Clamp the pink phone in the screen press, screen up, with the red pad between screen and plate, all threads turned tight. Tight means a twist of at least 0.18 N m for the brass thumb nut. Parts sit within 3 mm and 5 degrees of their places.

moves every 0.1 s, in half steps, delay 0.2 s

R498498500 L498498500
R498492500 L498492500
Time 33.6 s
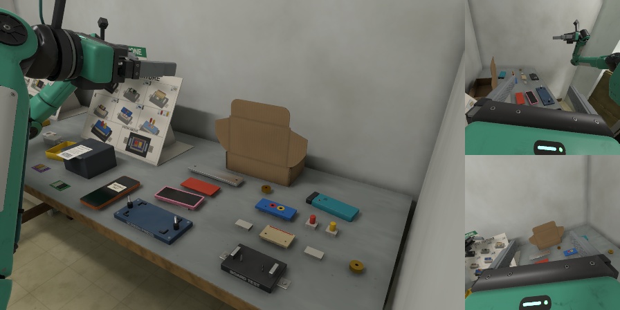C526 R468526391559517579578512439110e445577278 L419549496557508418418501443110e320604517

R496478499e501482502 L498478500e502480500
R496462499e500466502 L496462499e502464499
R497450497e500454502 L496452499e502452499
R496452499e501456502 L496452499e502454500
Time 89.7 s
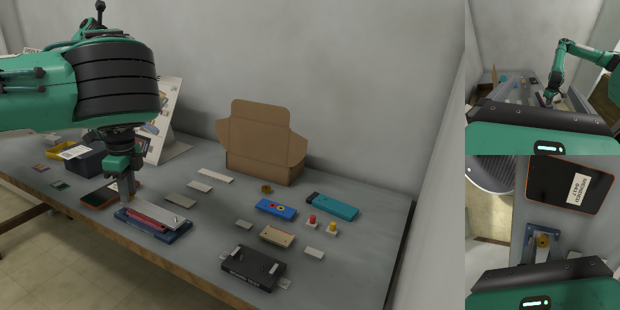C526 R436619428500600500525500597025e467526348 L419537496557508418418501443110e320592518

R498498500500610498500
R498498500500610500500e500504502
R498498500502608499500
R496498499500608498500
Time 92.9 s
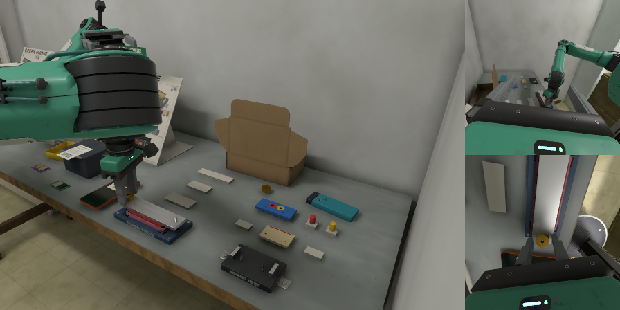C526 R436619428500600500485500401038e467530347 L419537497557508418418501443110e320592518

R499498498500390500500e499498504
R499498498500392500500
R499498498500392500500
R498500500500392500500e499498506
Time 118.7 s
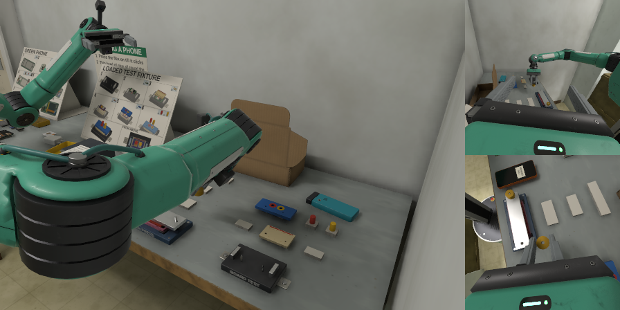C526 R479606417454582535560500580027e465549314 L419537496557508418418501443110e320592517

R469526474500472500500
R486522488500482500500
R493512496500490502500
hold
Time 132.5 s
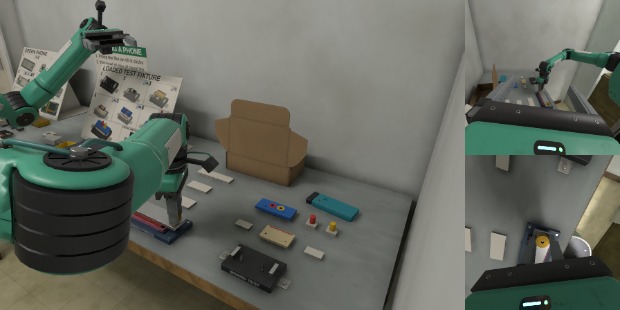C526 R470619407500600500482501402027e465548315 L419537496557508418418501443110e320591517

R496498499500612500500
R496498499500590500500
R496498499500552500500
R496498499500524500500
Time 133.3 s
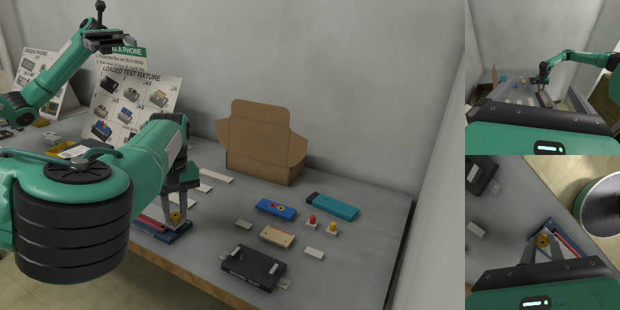C526 R470619407500600500408500461027e465550315 L419537496557508418418501443110e320591517

R496498499500512500500
R496498499500512500500e502496509
R496498499500512500500
R496498499500512500500
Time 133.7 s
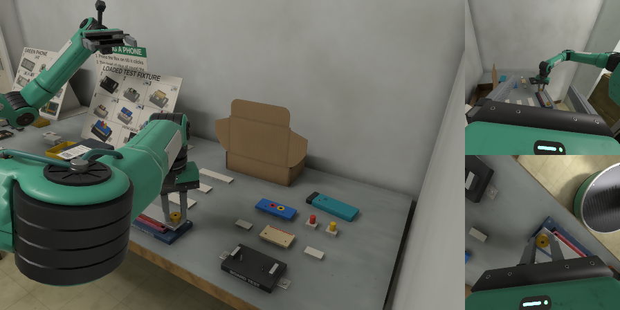C526 R470619407500600500405500470027e465550314 L419537496557508418418501443110e320591517

R496498499500512500500
R496498499500510500500
R496498499500510500500
R496498499500512500500
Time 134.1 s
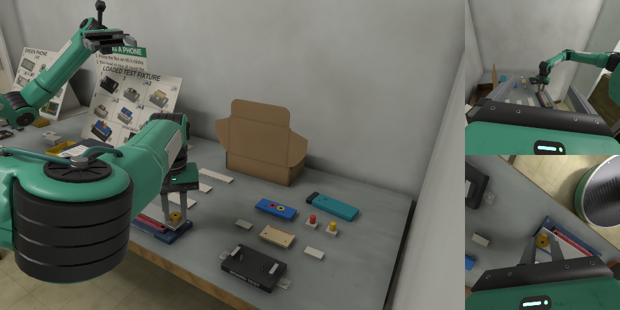C526 R470619407500600500402500479027e465550315 L419537496557508418418501443110e320591517

R491498510e495540511
R488496516500506498500e481600512
R492498508502510500500e463642508
R494498499503512503500e462618503
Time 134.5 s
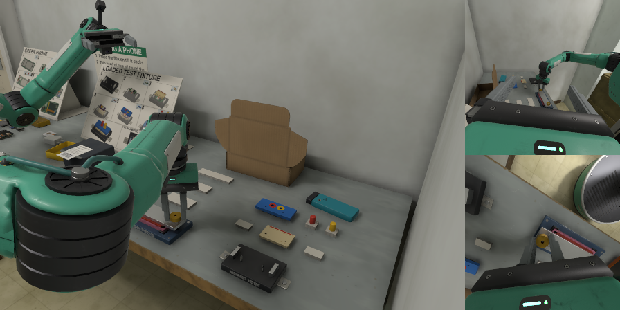C526 R470619407500600499401500486027e465552315 L419537496557508418418501443110e320591517

R495500495501508502500
hold
hold
R495500497500498502513
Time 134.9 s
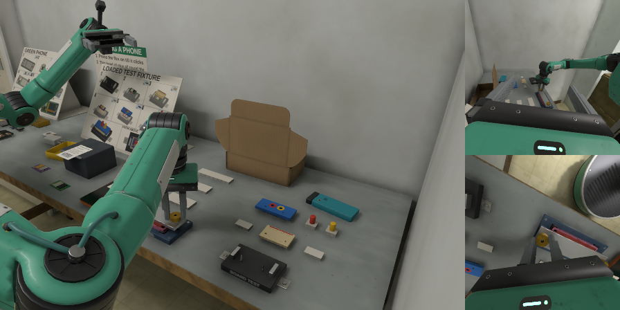C526 R470619407500600500400500493025e459573315 L418537497557508418418501443110e320591517

hold
hold
hold
hold
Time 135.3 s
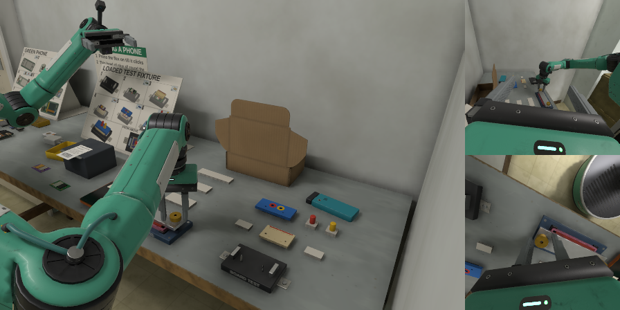C526 R470619407500600500400500492038e458573315 L419537496557508418418501443110e320591517

R500498502500470500500
R500498500500426500500
R498498500500396500500
R499498498502386500500
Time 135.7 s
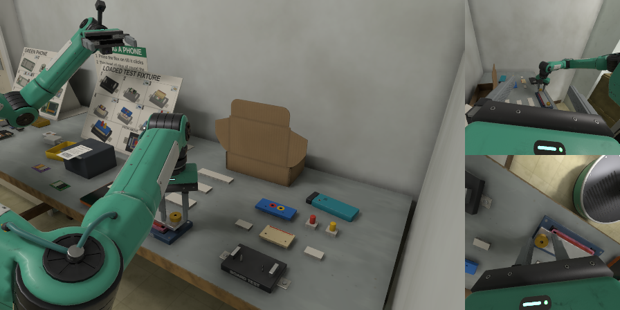C526 R470619407500600500403500478038e459573315 L419537496557508418418501443110e320591517

R498498500502384500500
R498498500500384500500
R498498500500384500500
R500496500500386500500
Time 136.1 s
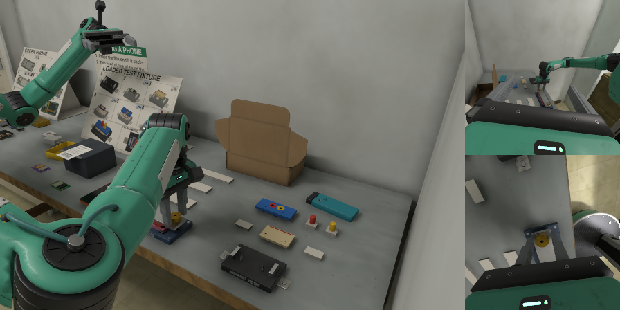C526 R470619407500600500450500413038e460570314 L419537496557508418418501443110e320591517

R499498498500386500500
R499498498500384502500
R499498498500384502500
R498498500502384500500
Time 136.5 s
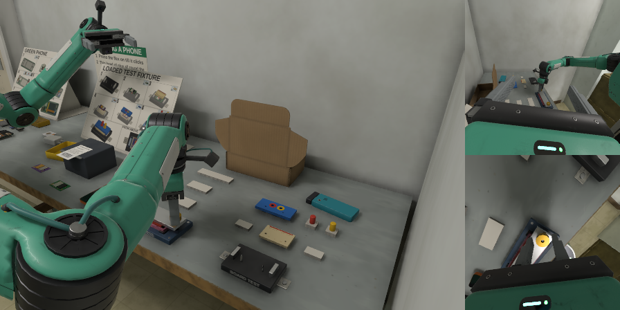C526 R470619407500600500530500405038e461566314 L419537496557508418418501443110e320591517

R498498500502386500500
R498498500500386500500
R498498500500384502500
R500496500500384502500
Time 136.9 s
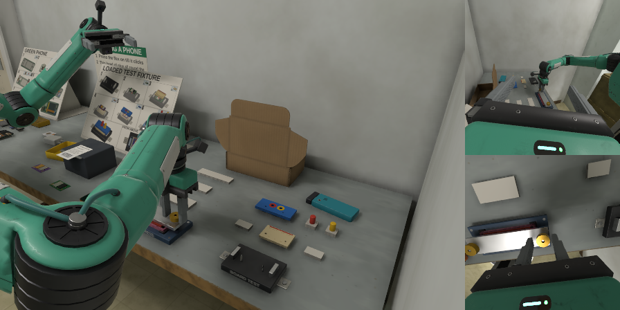C526 R470619407500600500591500458038e462564314 L419537496557508418418501443110e320591517

R499498498500384500500
R499498498502384500500e505482503
R498498500500384502500
R500498500500386502500
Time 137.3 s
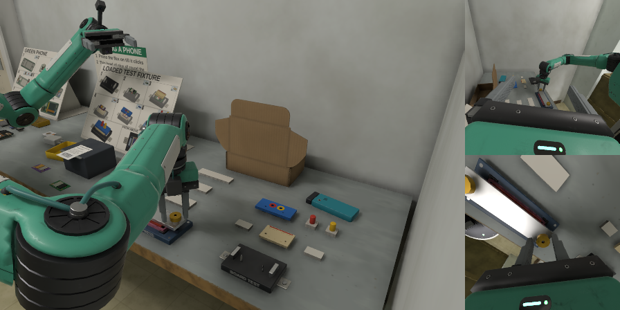C526 R470619407500600500592500540038e462561314 L419537496557508418418501443110e320591517

R498498500500386500500
R499498498502386500500
R499498498500384500500
R500498498500384500500
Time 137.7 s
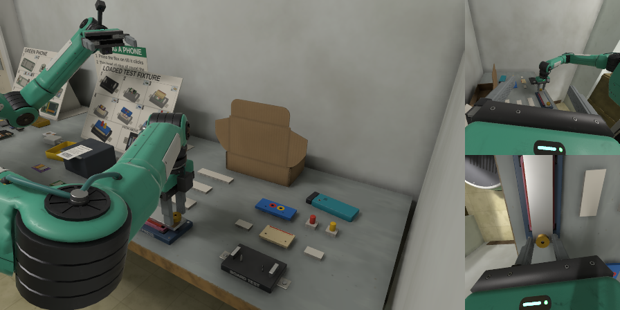C526 R470619407500600500533500594038e463558314 L419537496557508418418501443110e320591517

R498498500500384502500
R498498500500386502500
R498498500500414500500
R498498500500458500500
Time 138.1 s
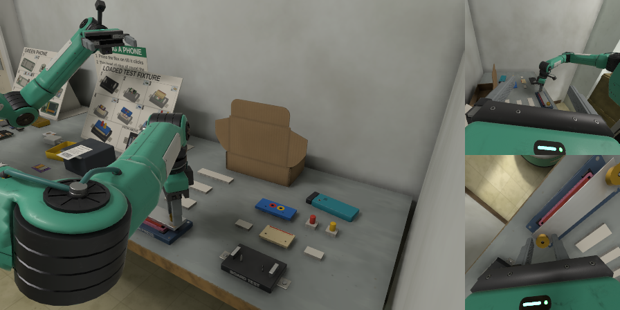C526 R470619407500600500452500588038e464556314 L419537496557508418418501443110e320591517

hold
hold
R499498498500500500462
hold
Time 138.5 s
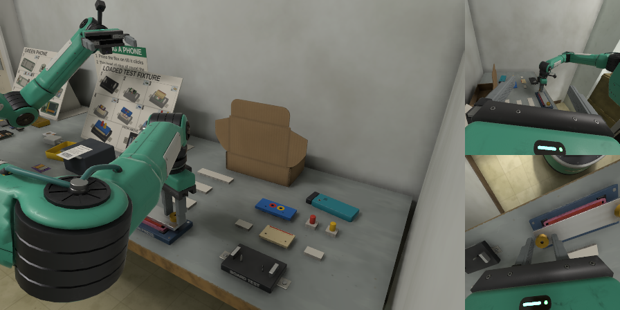C526 R470619407500600500429500570038e464555314 L419537496557508418418501443110e320591517

hold
hold
hold
R498498500500528500500
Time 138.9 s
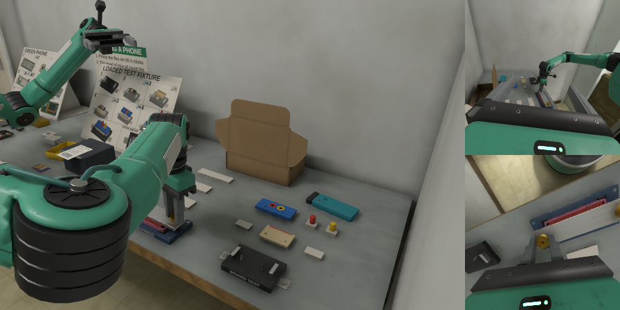C526 R470619407500600500429500570025e464555314 L419537496557508418418501443110e320591517

R498498500500572498500e501502506
R498498500500602498500
R498498500500610498500
R498498500500612498500
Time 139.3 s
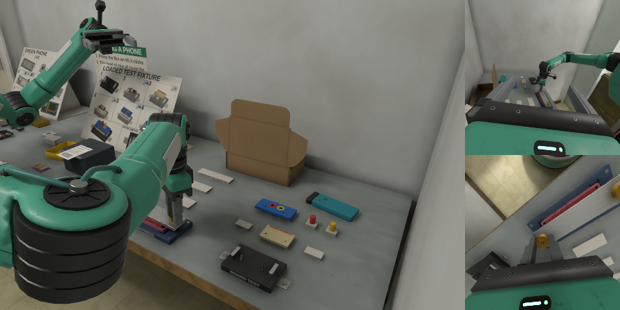C526 R470619407500600500455500589025e464555314 L419537496557508418418501443110e320591517

R498498500500612498500
R499498498500612500500
R499498498500612500500
R499498498499612498500
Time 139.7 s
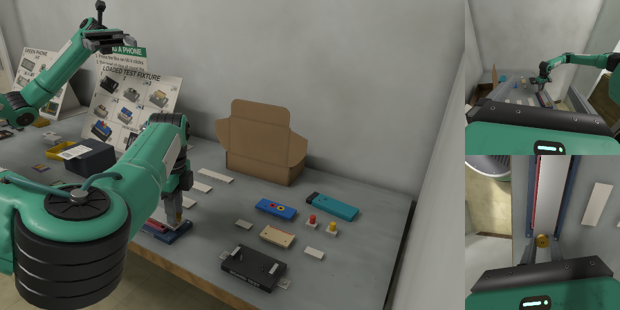C526 R470619407500600500533500594025e463558314 L419537496557508418418501443110e320591517

R499498498499610498500e499508504
R497498497498610500500
R497498497500612500500
R497498497500612498500
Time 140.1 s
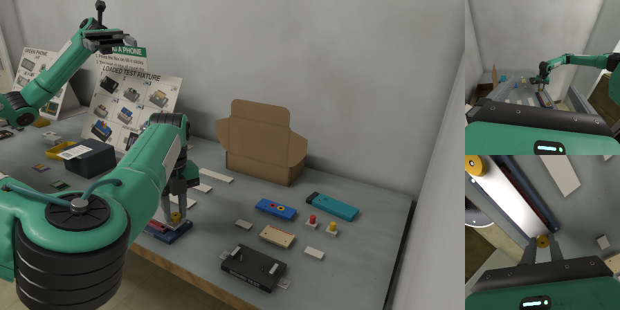C526 R470619407500600500591500542025e463560314 L419537496557508418418501443110e320591517

R497498497499612498500
R495498497498612500500
R495498497498612500500
R495498497498610500500e499510506
